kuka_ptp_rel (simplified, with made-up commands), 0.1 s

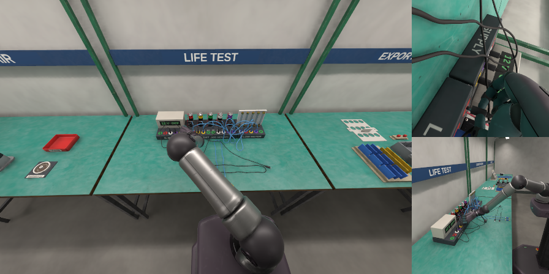R joints -42 73 -34 79 -14 -43 -34, 748 265 66, 90 -15 -40, 16 99 0, 1, tips 16 34 106, 19 56 108, 7 45 62, -10 43 56, -22 42 51. Torso joints 700. Base. Camera 21 153 784, 67 -2 -74, -3 -100 0

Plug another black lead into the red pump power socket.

PTP_REL {A1 0.17, A2 0.17, A3 0.03, A4 -0.41, A5 -0.10, A6 0.17, A7 0.10}
GRIP(0.1)
SET_thumb({thumb_x -0.2, thumb_y 2.1, thumb_z -1.1})
SET_index({index_x 0.1, index_y -2.0, index_z -1.0})
